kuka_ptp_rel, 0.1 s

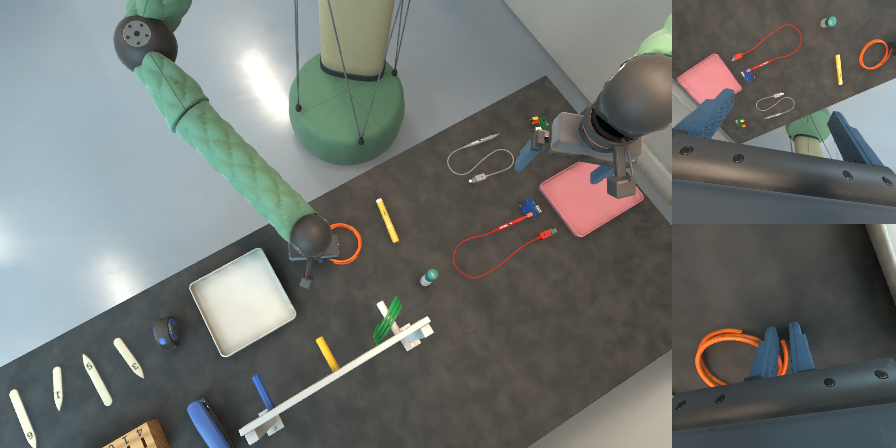R joints 77 12 -99 68 -98 74 -138, 887 75 812, 0 0 -100, 27 -96 0, 14. L joints 111 64 -99 99 100 -98 35, 760 468 1244, 0 0 -100, 0 -100 0, 110. Torso joints 745. Camera 1116 176 1896, -29 -6 -96, -19 98 0

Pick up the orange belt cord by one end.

R: GRIP(14.4)
